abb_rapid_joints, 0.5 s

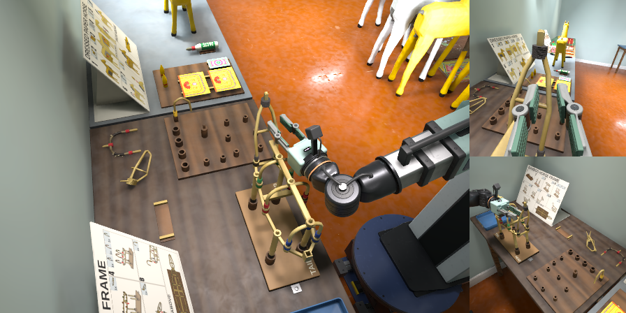R joints -3 73 34 34 -92 -80 99, 606 -194 286, 22 -97 -2, -96 -22 14, 24. Torso joints 694. Base. Camera 884 317 884, -20 -59 -79, -96 29 3
MoveAbsJ [-3.2,73.3,34.0,34.0,-91.9,-80.4,98.5], vmax, fine, tool0;
g_MoveTo 23.9;
Set_torso [693.8];
Set_base [0.0,0.0,0.0];

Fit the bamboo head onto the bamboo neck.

MoveAbsJ [-10.6,73.1,30.2,30.2,-89.7,-87.6,98.6], vmax, fine, tool0;
